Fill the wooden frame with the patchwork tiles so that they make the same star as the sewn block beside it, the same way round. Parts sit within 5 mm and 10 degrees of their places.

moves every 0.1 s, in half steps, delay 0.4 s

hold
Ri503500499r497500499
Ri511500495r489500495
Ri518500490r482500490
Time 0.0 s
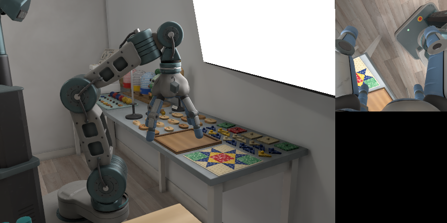C514 R501562453500600500424500565160t500407658i593500658m500593658r407500658e440534448

Ri523500486r477500486
Ri515500490r485500490
Ri514500490r486500490
Ri509500492r491500492
hold
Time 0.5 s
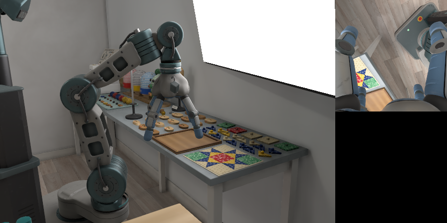C514 R501562453500600500424500565160t500407658i613500647m500593658r387500647e440534448

hold
R500498500
R500490500e500490500
R500480500e500480500
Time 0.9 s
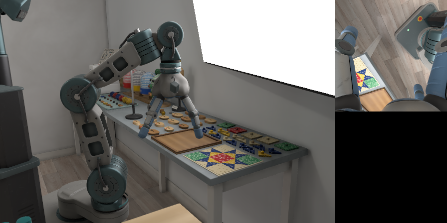C514 R501562453500600500424500565160t500407658i623500639m500593658r377500639e440534448

R500472500e498470500
R500464500e498462500
R500456500e500456500
R500448500e504456501
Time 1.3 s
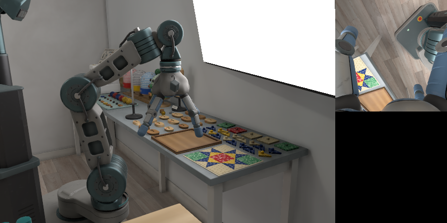C514 R501560453500600500424500565160t500407658i624500638m500593658r376500638e440532448

R500448500e506456501
R500454500e502458500
R500458500e500458500
R500458500e500458500
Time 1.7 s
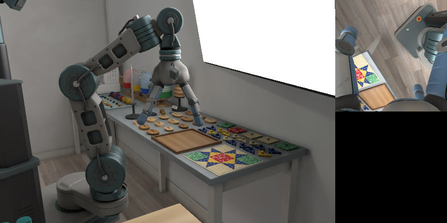C514 R501551453500600500424500565160t500407658i624500638m500593658r376500638e440524448

R500456500e500458500
R500458502e500458500
R500458502e500458500
R500460500e500458500
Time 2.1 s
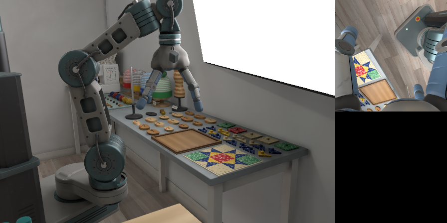C514 R501541453500600500424500565160t500407658i624500638m500593658r376500638e440515448

R500460500e498458500
R500458500e500458500
R500458500e500458500
R500458500e500458500
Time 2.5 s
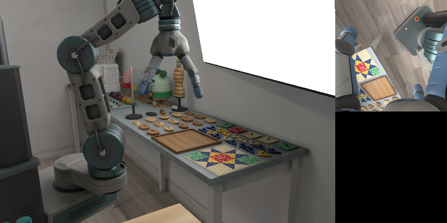C514 R501531453500600500424500565160t500407658i624500638m500593658r376500638e441506448

R500456500e500458500
R500458500e500458500
R500460500e498458500
R500460500e498458500
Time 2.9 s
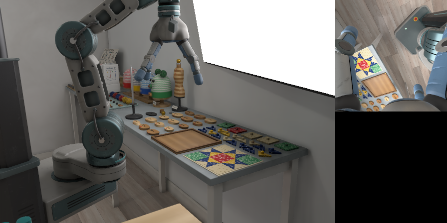C514 R501522453500600500424500565160t500407658i624500638m500593658r376500638e440497448

R500456500e500458500
R500456500e500458500
R500458500e500458500
R500460500e498458500
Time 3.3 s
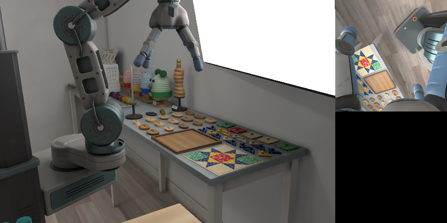C514 R501513453500600500424500565160t500407658i624500638m500593658r376500638e440488448

R500458500e500458500
R500460500e498458500
R500466500e494458499
R500476500e492466499
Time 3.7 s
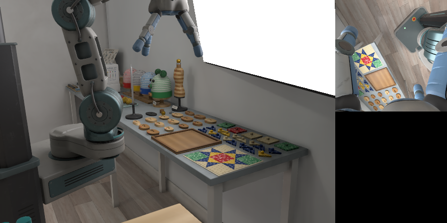C514 R501504453500600500424500565160t500407658i624500638m500593658r376500638e440479448

R500486500e496482499
hold
hold
R496500522500502500500t500503500m500497500
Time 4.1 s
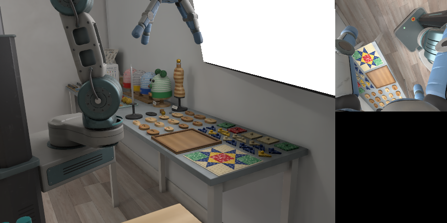C514 R501498453500600500424500565160t500407658i624500638m500593658r376500638e440470448

R492500545t500512500m500488500
R489498573500504500500
R485498593500506500500t500511500m500489500
R482498613500508500500t500511499m500490499
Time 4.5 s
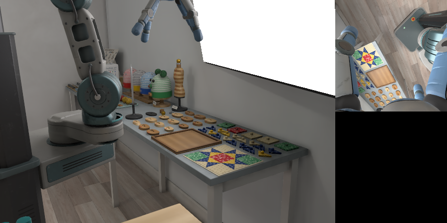C514 R501498456500600500424500565160t500409658i624500638m500591658r376500638e439470448

R480500624500508500500t500511500m500489500
R477500630502508500500t500511500m500489500
R472500631502508502500t500512500m500489500
R465500628502508502500t500512500m500489500
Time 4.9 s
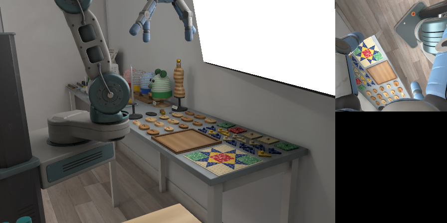C514 R498498473501600499427501568137t500423658i624500638m500578658r376500638e441471451

R459500627502508500500t500511500m500489500
R450498623502508500500t500512500m500489500
R444498622502508502500t500512500m500489500
R436500619502508502500t500512500m500488500e528494558
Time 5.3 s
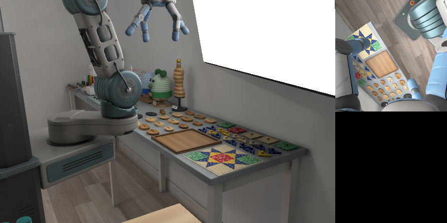C514 R492498500501600499431501573109t500438658i624500638m500565658r376500638e448471459

R431502614502508500500t500512500m500488500
R426508609502508500500t500512500m500488500
R422522604502508502500t500513500m500487500
R429550593502508502500t500513500m500487500
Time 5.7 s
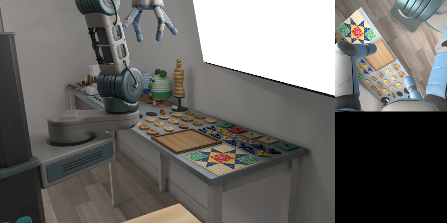C514 R481498525501600499436501577081t500452658i624500638m500553658r376500638e453471471

R439578579502508502500t500513500m500487500
R455602561502508502500t500513500m500487500
R465616547502508500500t500506500m500487500
R474624534504508501500t500506499m500487499
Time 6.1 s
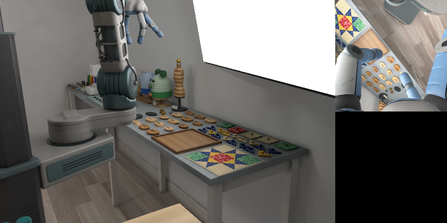C514 R464505549501600499442501581047t500470658i624500638m500536658r376500638e455470483

R481628525504508501500t500509496i499500501m500488495r501500501
R487630518502508500500t500503500i500500499m500495500r500500499
R492630511502508500500t500507497i499500501m500488495r501500501
R495624505502508500500t500497502i501500499m500501502r499500499
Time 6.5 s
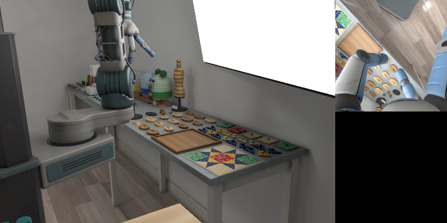C514 R457526557500600499446501584025t500479658i624500638m500523658r376500638e455470486

R498610502502508500500
R500586502502506500500t500496502
R502564500502504500500
R502534498
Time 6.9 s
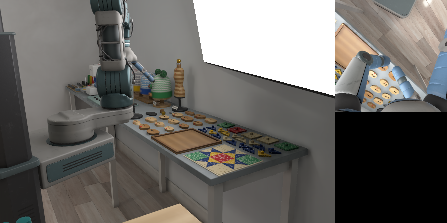C514 R454553560500600499451501587008t500486655i624500638m500513655r376500638e455469491

R502512498500502500500
hold
hold
B501500499
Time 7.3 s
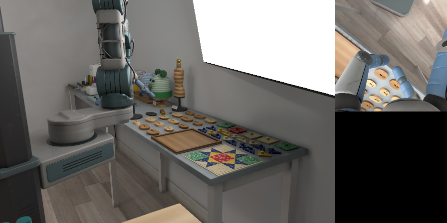C514 R454567561500600500454500589017t500482657i625500638m500518657r375500638e455468497

B506500491
B515500476
B526499458
R504500501 B535498444
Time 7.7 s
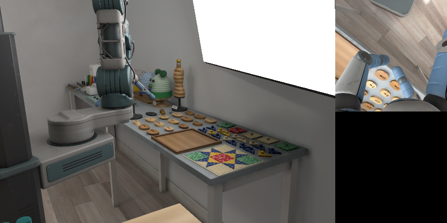C514 R455568561500600500455500589017t500482657i625500638m500518657r375500638e455468497

B540498436
B542497434
B542497435
B538498442
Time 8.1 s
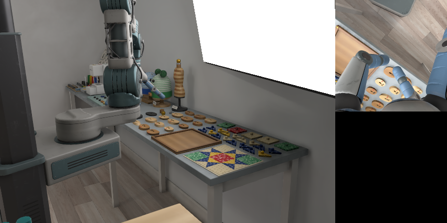C514 R472567563500600500465500594017t500482657i625500638m500518657r375500638e465468499

B531499455
B521499468
B511500484
R496500501
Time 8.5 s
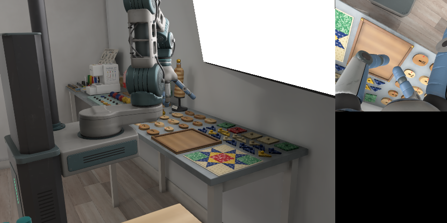C514 R504568561500600500484500599017t500482657i625500638m500518657r375500638e484468501

hold
hold
hold
hold
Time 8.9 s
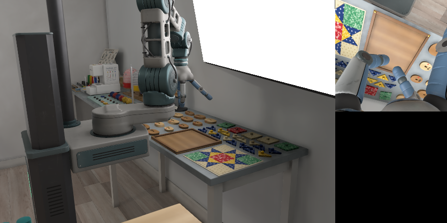C514 R513568560500600500490500600017t500482657i625500638m500518657r375500638e490468501

R513500514500508500500
R528500531502516500500
R545500552502524500500
R558500566502530500500
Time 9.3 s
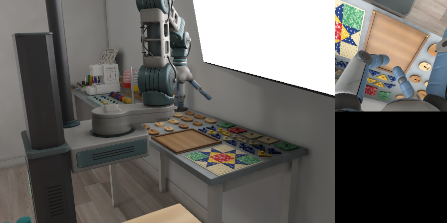C514 R513568560500600500490500600017t500482657i625500638m500518657r375500638e490468501

R568500578502536500500
R576502587504540499500
R581504590504542497500
R581510592504542497500
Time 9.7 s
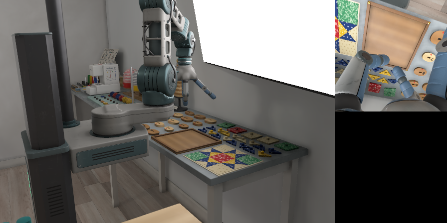C514 R523568572500600501510499600017t500482657i625500638m500518657r375500638e494469512

R579524591504542497500
R573544583506542497500
R563568571506542497500
R550588557503540495500
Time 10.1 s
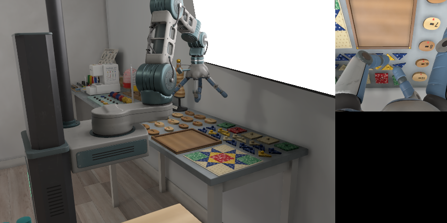C514 R538569588500600502535498593017t500482657i625500638m500518657r375500638e503474531

R534598540503540495500
R519596525503538495500
R508578511504530497500
R503558504504522497500
